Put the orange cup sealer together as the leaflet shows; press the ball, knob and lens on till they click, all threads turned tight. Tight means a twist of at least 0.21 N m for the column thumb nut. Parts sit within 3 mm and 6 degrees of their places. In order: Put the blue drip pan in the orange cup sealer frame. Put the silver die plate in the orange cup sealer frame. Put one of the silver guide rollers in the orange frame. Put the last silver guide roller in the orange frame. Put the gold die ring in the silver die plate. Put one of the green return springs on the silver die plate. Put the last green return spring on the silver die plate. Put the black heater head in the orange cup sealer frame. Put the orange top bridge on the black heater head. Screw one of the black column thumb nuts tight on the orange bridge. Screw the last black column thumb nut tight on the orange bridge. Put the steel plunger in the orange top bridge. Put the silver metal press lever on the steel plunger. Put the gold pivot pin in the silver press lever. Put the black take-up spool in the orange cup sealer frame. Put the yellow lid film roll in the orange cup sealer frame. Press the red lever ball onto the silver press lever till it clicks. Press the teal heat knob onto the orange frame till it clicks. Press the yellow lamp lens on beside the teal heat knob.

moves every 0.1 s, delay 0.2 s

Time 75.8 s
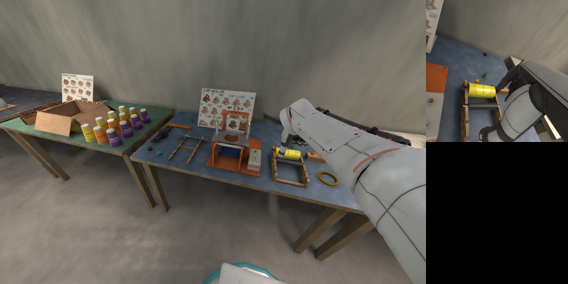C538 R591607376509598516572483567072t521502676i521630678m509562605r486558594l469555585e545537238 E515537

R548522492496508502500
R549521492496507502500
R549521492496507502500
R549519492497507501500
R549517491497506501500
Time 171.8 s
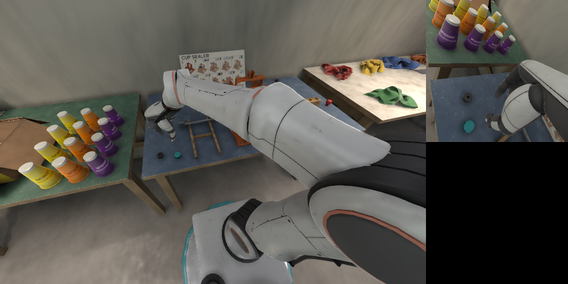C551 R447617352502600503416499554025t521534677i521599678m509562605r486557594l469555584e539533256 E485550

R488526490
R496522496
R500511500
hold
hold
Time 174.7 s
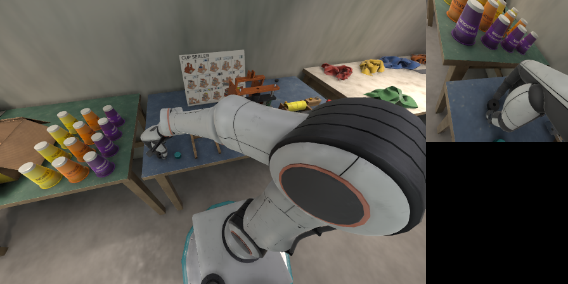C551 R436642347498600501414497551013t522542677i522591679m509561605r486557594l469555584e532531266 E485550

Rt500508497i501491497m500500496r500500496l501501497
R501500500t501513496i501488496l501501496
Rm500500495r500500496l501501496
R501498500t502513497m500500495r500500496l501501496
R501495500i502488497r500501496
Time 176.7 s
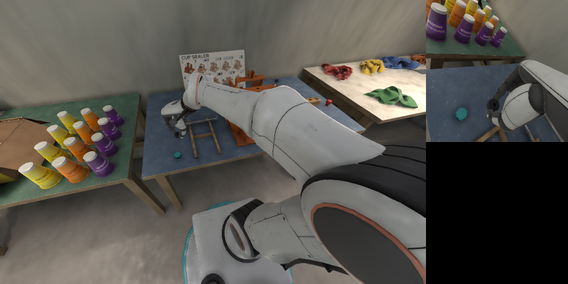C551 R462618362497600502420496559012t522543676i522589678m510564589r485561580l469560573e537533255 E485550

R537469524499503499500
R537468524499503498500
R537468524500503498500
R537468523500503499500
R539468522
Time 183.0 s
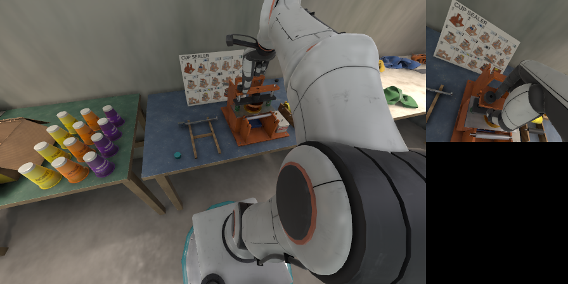C551 R537581392498600504505497600015t522544676i521597679m510564589r485561580l469560573e529532255 E485550

R489499486500494500500t500493500i501505499m500501505r500498506l500500504
R485500491500493500500t500494500m500498509r500498505l501497507
R483500498499493500500i500506500m499497511r501496506l502495506
R483501504499494500500m499498508r501497505l501497505
R486501511499494500500i500506501m500500503r500498504l501499504
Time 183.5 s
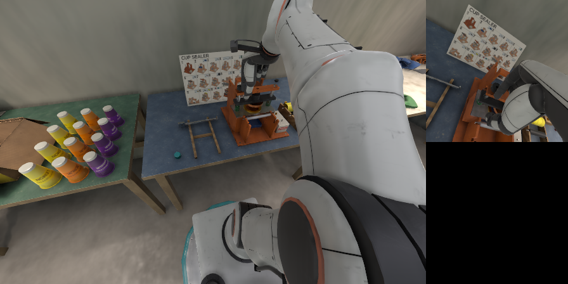C551 R534581384498600504494496600023t522535677i522596677m510564594r485559585l469558577e528534248 E485550

R492501515500494500500i500507501m500500503r500500503
R499501518500494500500i499507501m500500503r500500503l501500502
R506500518500494501500i498506501m500500503r500501502l500500502
R513500516500494501500i498505501r500501502
R519500512501495500500m500500501
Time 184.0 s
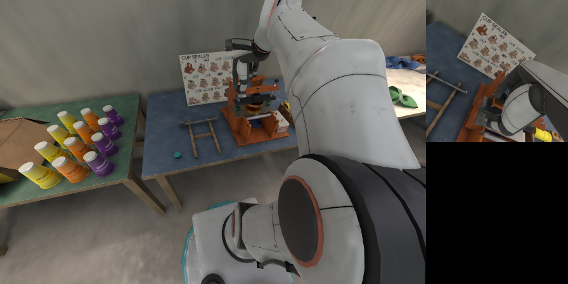C551 R528581389499600502483498598025t522534676i523599678m509561603r486556591l470555583e530532254 E485550

R522500505501495500500i499500500
R522499499501495500500i499497500
R518499492500495500500i499495499
R513499487500494500500i500494499
R507500484500494500500i501493499
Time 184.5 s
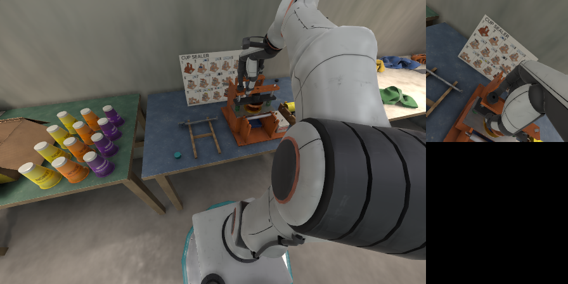C551 R537582394498600503472497596028t522534676i521606679m509562605r486557593l470555585e530532262 E485550

R500500483500495500500i501493499
R492500484500494500500i501492499
R485500488499493500500
R482500494499493500500i501498500
R482500501499494500500i501501501
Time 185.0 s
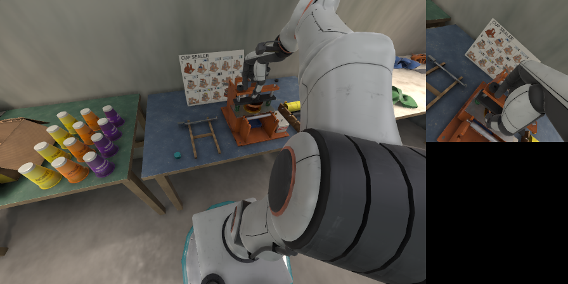C551 R540581387498600504463496593024t522534676i521597677m509561605r486557593l470555585e528532258 E485550

R485501507499494500500i500502501
R490501513499494500500i500504501
R496500517500494500500i499505501
R502500518501494500500
R510500517501495500500i498505500
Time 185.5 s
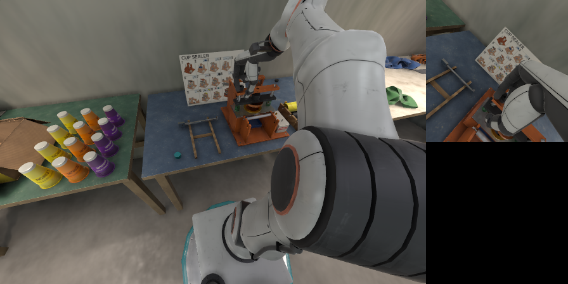C551 R531582388498600502452497588023t522534676i522596678m509561605r486557593l470555585e529532260 E485550

R518500516500495500500i498505500
R521500510500495500500
R522500503501495500500i499497499
R520499495501495500500i499495499
R516499490500495500500i500494499
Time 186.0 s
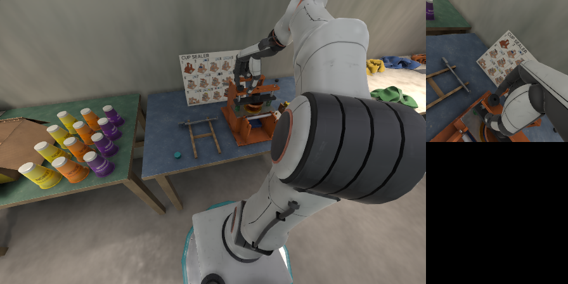C551 R536582396498600502442498581028t522534676i521604679m509562605r486557593l470555585e532532272 E485550

R509499490i501493499
R503499495i501492499
Ri501493500
Ri501494500
R500500498500499500500i501495500
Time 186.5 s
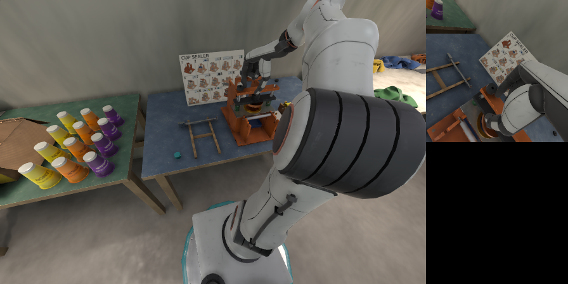C551 R543582393498600503437497577026t522534676i520601678m509561605r486557593l470555585e533532273 E485550

R500500492500497500500
R499500485500495500500
R494500484500494500500i501498500
R489500486500494500500i501501500
R484500491i500502500
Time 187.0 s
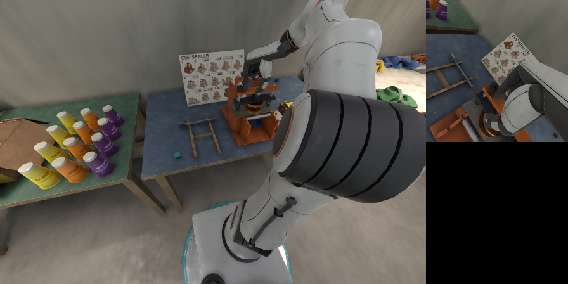C551 R543582389498600503433497574023t522534676i521595678m509561605r486557593l470555585e532532270 E485550

R483500496i500503500
R484500503499499500500i499504500
R486500509
R491500514i499503500
R497500517i499504501
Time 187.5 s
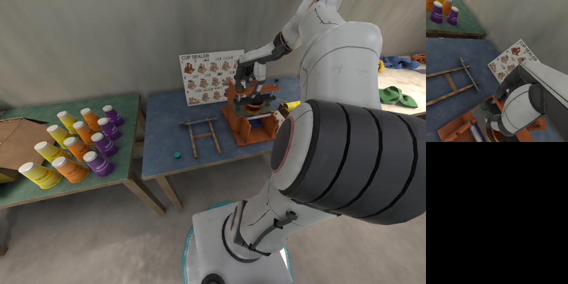C551 R535582387498600502430497571023t522534676i522596677m509562605r486557593l470555585e531532268 E485550

R505500517
R512500516i498504501
R517500511
R520500505i499497499
R520499498i500495499
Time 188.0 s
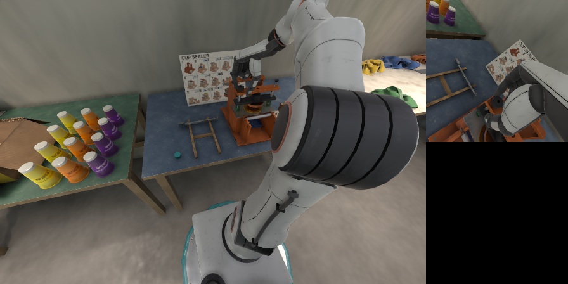C551 R535582396498600502429497571027t522534676i521604679m509562605r486557593l470555585e534532277 E485550

R517500491i500493499
R512499485i501491499
R506499481i502490499
R498499480i502491499
R490500481
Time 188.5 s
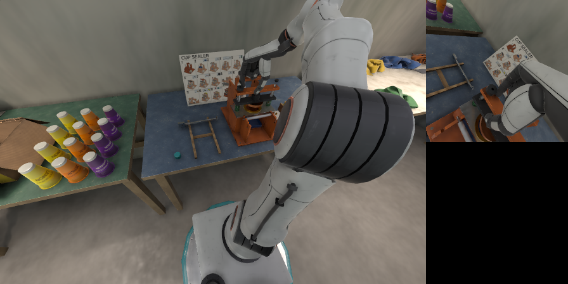C551 R543582394498600502430497571027t522534676i520603678m509561605r486557593l470555585e534532276 E485550

R485500486
R483500492i500502500
R483500499i500504500
R485500505i499505501
R488499511
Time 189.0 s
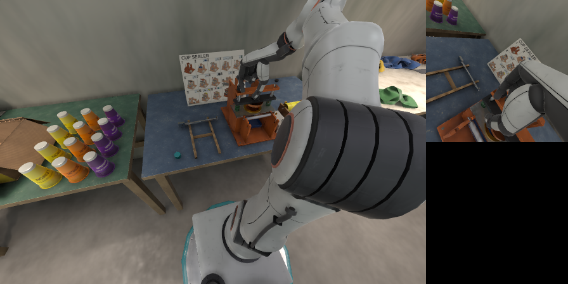C551 R538582386498600503430497571023t522534676i522594677m509561605r486557593l470555585e531532268 E485550

R494499516
R501500518i499504500
R508500517
R515500514
R519500508i499498500
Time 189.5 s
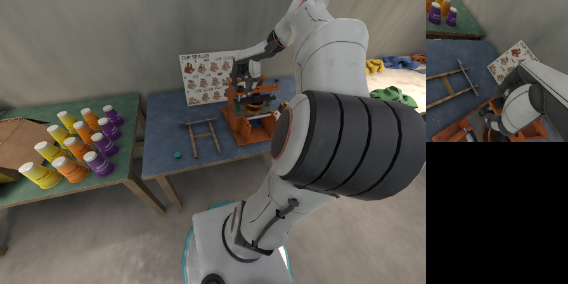C551 R533582392498600502429498571025t522534676i522599678m509562605r486557593l470555585e533532273 E485550

R520500501i499496500
R519500494i500494499
R515500488i500492499
R510500483i501490499
R502499480i502490499
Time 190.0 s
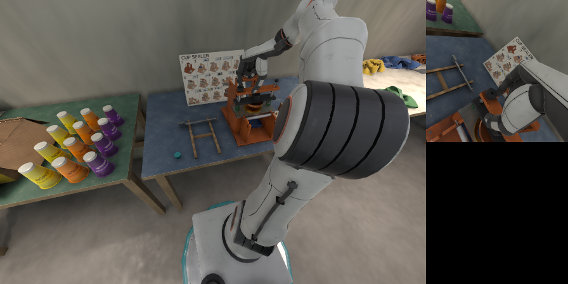C551 R542583395498600502430497571028t522534676i520605678m509562605r486557593l470555585e535532277 E485550

R495499480i502492499
R493500486
hold
Ri500503500
Ri499504501
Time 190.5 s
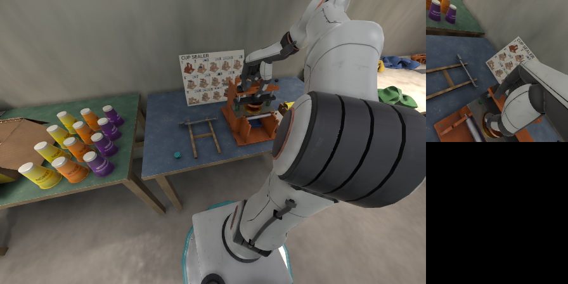C551 R542583388498600503430497571023t522534676i522594677m509561605r486557593l470555585e532532271 E485550

R500499499i499504501
R498499498i499505501
R496499498
R494499498500501500500i499505500
R494499497
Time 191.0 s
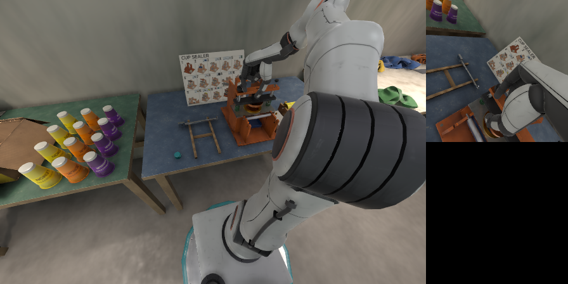C551 R542583387498600502430497571024t522534676i522596678m509562605r486557593l470555585e532532271 E485550

R494500498i499506501
R494500499i499507501
R493501500
R493501500
R493500501i499509502
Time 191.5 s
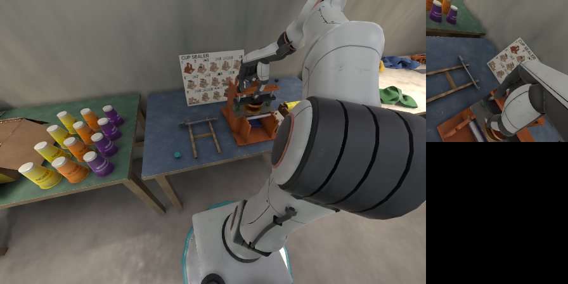C551 R539582386498600502430497572024t522534676i522596677m509562605r486557593l470555585e531532269 E485550

R493500502i499510502
R494500503
R496500504i498508501
R496500504
R496500505i498505500
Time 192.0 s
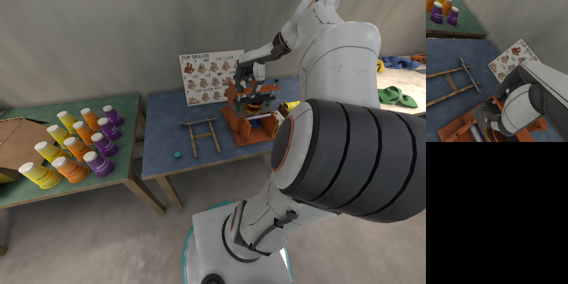C551 R535582387498600502430497571026t522534676i522601679m509562605r486557593l470555585e531532268 E485550

R497499505
R498499505i499502499
R499500506
R500500506i499500500
R501500506i499500500
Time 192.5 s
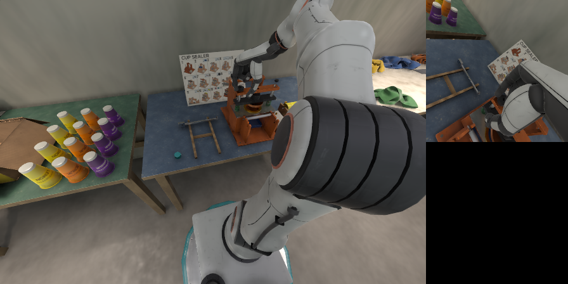C551 R533582389498600502430497571027t522534676i521603678m509562605r486557593l470555585e532532270 E485550

R501500506i499499500
R502500506i499498500
R503500506
R504500506i500497500
R505500505
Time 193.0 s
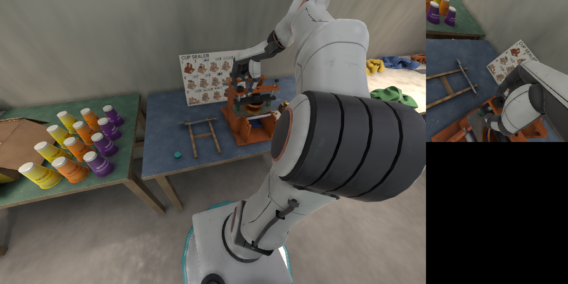C551 R533582392498600502430497571027t522534676i521603678m509562605r486557593l470555585e533532272 E485550

R505499505i500495499
R506500505
R507500504i500494499
R507499503i500494499
R507499502i500493499
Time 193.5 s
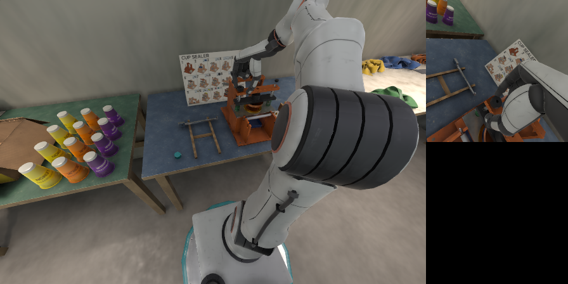C551 R534582395498600502430497571027t522534676i521603678m509561605r486557593l470555585e534532275 E485550

R508500501i500492499
R508500501i500491499
R508500500
R508500499i501490498
R508499498i501489498
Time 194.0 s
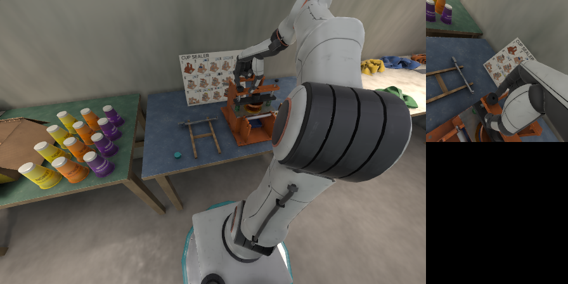C551 R537582397498600502430497571027t522534676i520602679m509561605r486557593l470555585e534532277 E485550

R507499497
R507499496i502489498
R506500495
R505500495i502490498
R504499495i502491499
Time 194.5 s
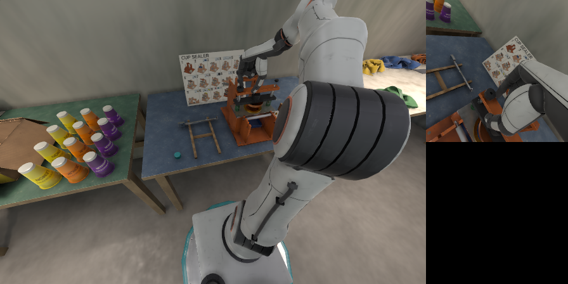C551 R540582396498600503430497572026t522534676i520600678m509561605r486557593l470555585e535532278 E485550

R504499495i501498500
R504499494i501499500
R503500493i500501500
R502500493
R501500493i500501500
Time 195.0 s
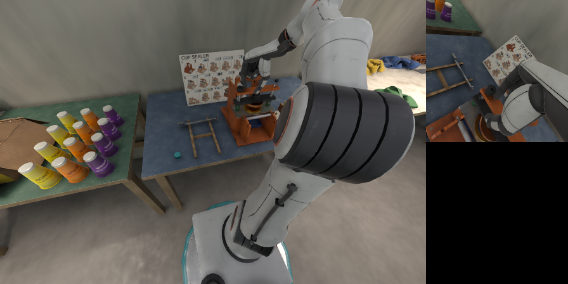C551 R543582394498600503430497572022t522534676i522594677m509561605r486557593l470555585e535532277 E485550

R500500493i500502501
R499500493i500502501
R498500493i500502501
R497500493
R496500493i501502500
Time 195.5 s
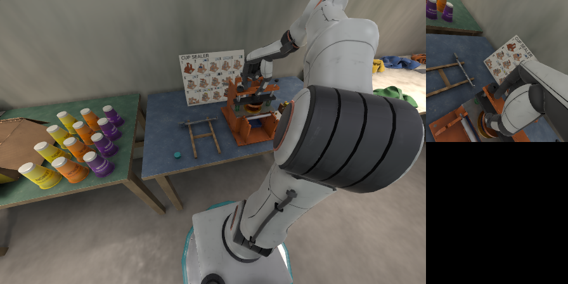C551 R544582392498600503431497572024t522534676i521597678m509562605r486557593l470555585e534532274 E485550

R495501493
R494500493i501504500
R493500493
R494500495500499500500
R495500497i500505501
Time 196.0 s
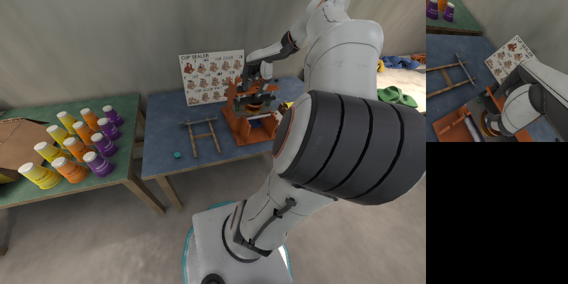C551 R542582388498600503431497572024t522534676i522597677m509562605r486557593l470555585e532532270 E485550

R494500497
R494501497i499506501
R494501498
R493500499i499507501
R493500500
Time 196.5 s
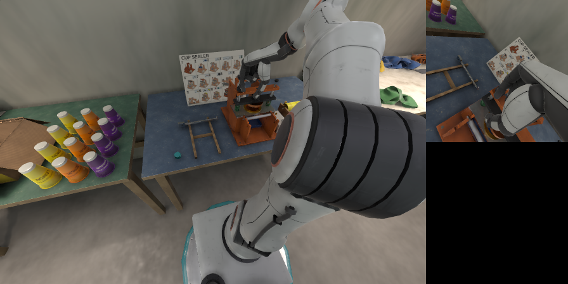C551 R540582387498600503430497572024t522534676i522597678m509562605r486557593l470555585e531532269 E485550

R492500500i499509501
R493500501
R494499503i498509501
R495499504
R495499504i498510502
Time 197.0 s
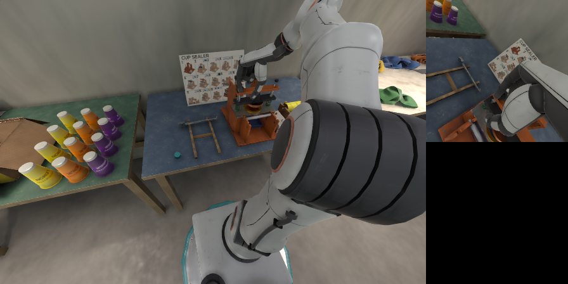C551 R537583386498600502430497572024t522534676i522597678m509562605r486557593l470555585e531532268 E485550

R495500505
R496500506i498507501
R498500505
R498500505i499503500
R498500506i498503500
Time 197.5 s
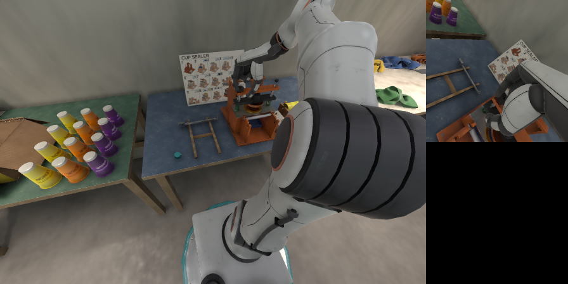C551 R534582388498600502430497571027t522534676i521602679m509562605r486557593l470555585e532532269 E485550

hold
Ri498502499
hold
Ri499499499
R501499502i500498500
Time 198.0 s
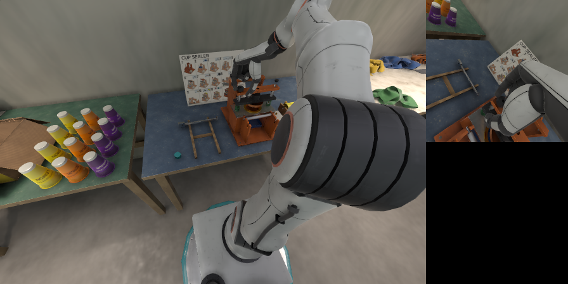C551 R533582390498600502430497571027t522534676i521604679m509562605r486557593l470555585e532532270 E485550

R498499507i500497500
R495499512501501500500i500496500
R499500517
R504499518
R505500512
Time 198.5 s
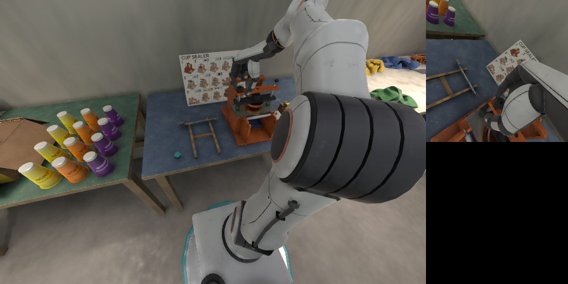C551 R532582393498600503430497572026t522534676i521602678m509561605r486557593l470555585e532532272 E485550

Ri501499500
hold
Ri500499500
R500499499t500502500i500497500
Rt500504500i500495500
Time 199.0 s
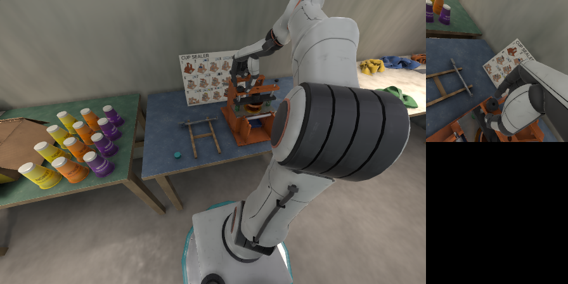C551 R533583398498600503431496572026t522534676i522600678m509561605r486557593l470555585e534532277 E485550

Ri500494500
Rt500504500i500494500
Rt500503500i500494500
Rt500503500i500494500
Rt499503500i500494500
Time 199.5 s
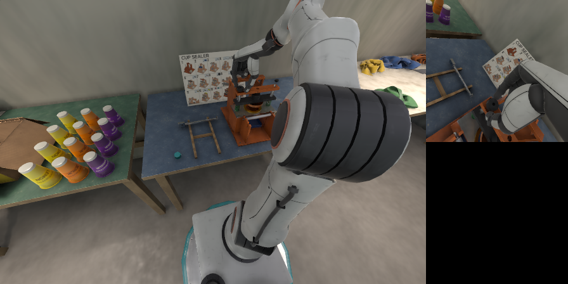C551 R533582398498600503431496572018t522538676i522594678m509561605r486557593l470555585e534532277 E485550

Rt499504500i499499499
Rt500504500i500500499
Rt500499500i500496499
Rt501507498i502487497m500500498r499500499l501501498
Rt501516495i503478494m500499495r500500496l501501496
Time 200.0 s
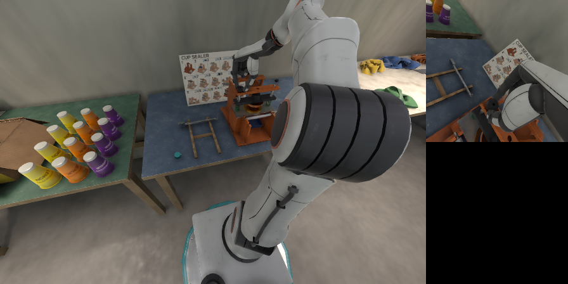C551 R533582398498600503431496572013t521542677i522591678m509562605r486557593l470555585e534532277 E485550

R501499499500501500500t502524493i504472491r500500496
R500499498500508500500m500500495r500500496l501501496
R499499497500515500500m500500495r500500496l501501496
R499499497500518500500m500500496r500501496
R500499497500519500500t506523493m500500496r500501496l500501497
R500499498501520499500m500500496r500501496l500501497
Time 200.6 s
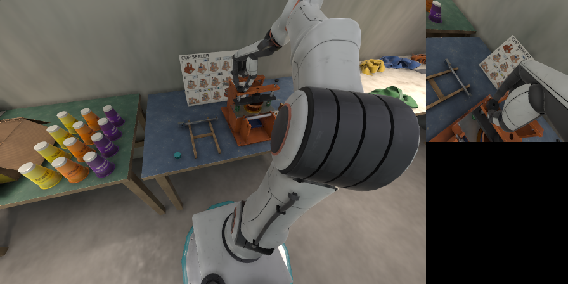C551 R532582398498600503439496579010t519544676i522588678m509562598r486557587l470557579e533532273 E485550

R500499498501520499500t509522493m500500496r499501496l500501497
R500499498500520499500m500501496l500501497
R501499498500520500500t510523493i504475491r499502498
R501499498501520500500m500502498l500501498
R501499498501519499500
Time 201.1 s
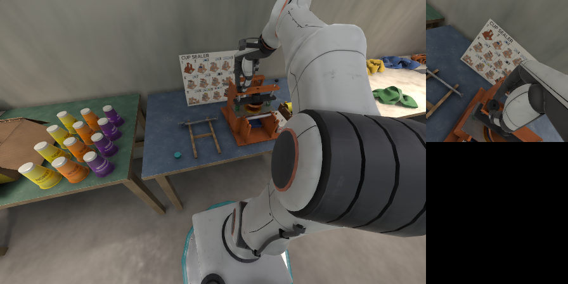C551 R532582398499600503471496596009t516544676i522588678m510562592r486558581l469559574e530532264 E485550

R501499498500515499500t512523493m500501499r500502499
R501498498500510499500
R501498498500508499500t515523493
R501499498500507499500
R501499499500498500500
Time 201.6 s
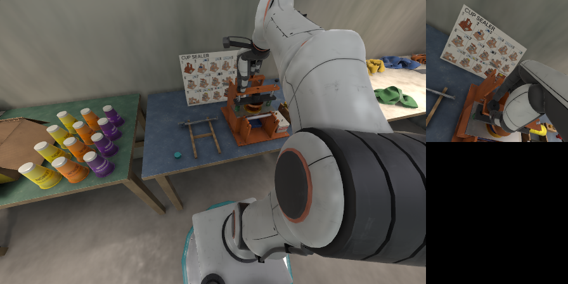C551 R532582398500600504498496600010t514544675i522588678m510564589r486561580l469560572e530532259 E485550

hold
Rt516523493
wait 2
Rt508512497i501488496
Rt499500500i500499500
Rt500499500i500501500
R500499499500501500500t501499500i500501500
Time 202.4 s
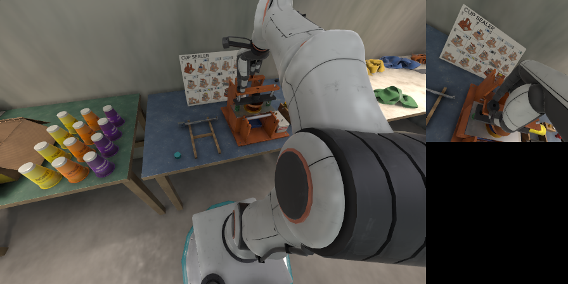C551 R532582398500600504498496600011t516543676i522588678m510564589r486561580l469560572e530532260 E485550

Rt502498500i500501500
Rt501497500i500502500
Rt503492500i499509499m500498504r500497504l501498504
Rt504493501i499511499m500499505r500496505l500498504
Ri499507500m499499510r500498508l501497508
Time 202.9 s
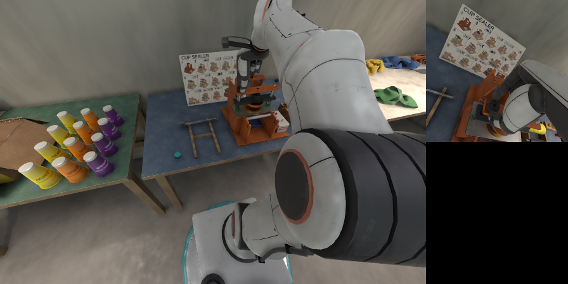C551 R532582398500600504499496600017t516539676i522592679m510564590r486561580l469560572e530532260 E485550

Rt503499500i500501500m499499510r500499506l500499505
R501496499t502500500m499500508l500500504
R501489499m500499504r500500503l500500502
R500483500m500500503r500500503l501500502
R500482500r500500503l501500502
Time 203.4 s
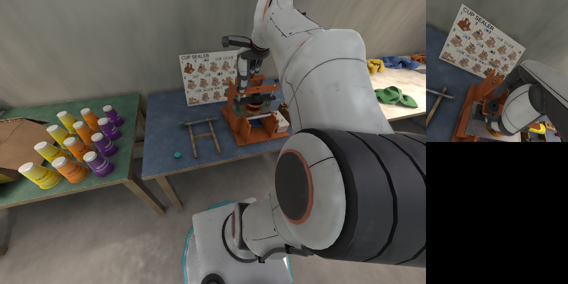C551 R532581398500600504499496600026t521534676i522600678m509562603r486557589l469557581e530532260 E485550

R500486500r500500503l501500502
hold
Rl500499501
Rl500499501
hold
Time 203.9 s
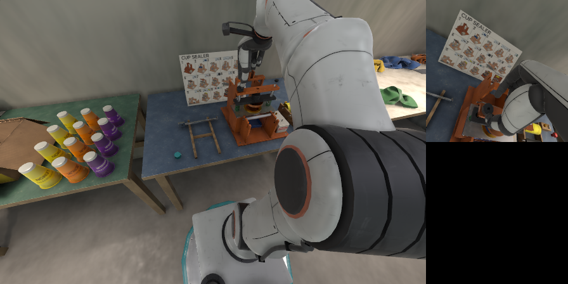C551 R532575398500600504499496600026t521533677i522600678m509561605r486557594l470556584e530532261 E485550

R501497499
R501491499e500492500
R500483500e500483500
R500476500e500478501
R500473500e500478501
R500475499e500479501
